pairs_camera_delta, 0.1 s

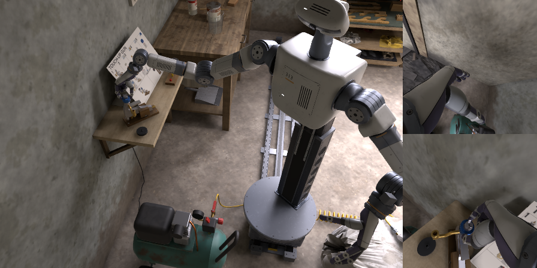R -385 -188 1601, 5 85 53, -100 6 0, 20, tips 14 22 124, 15 70 125, 7 43 65, -10 40 58, -21 40 53. L 357 294 882, -86 26 43, -16 -95 25, 96, tips 15 12 123, 21 -106 124, 4 -106 125, -13 -107 122, -28 -104 102. Base. Camera 1215, -3 -67 -74

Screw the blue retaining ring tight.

R: position x=+0 y=+0 z=+1 rotation rx=+1.2 ry=+20.6 rz=+22.4 grip=-15 thumb thumb_x=+2 thumb_y=+12 thumb_z=-2 index index_x=+1 index_y=-11 index_z=-2 middle middle_x=+0 middle_y=+0 middle_z=-1 ring ring_x=+0 ring_y=+1 ring_z=-1 little little_x=+0 little_y=+0 little_z=-1 | L: position x=-1 y=+1 z=+0 | base forward=+0 left=+0 turn_left=+0.0
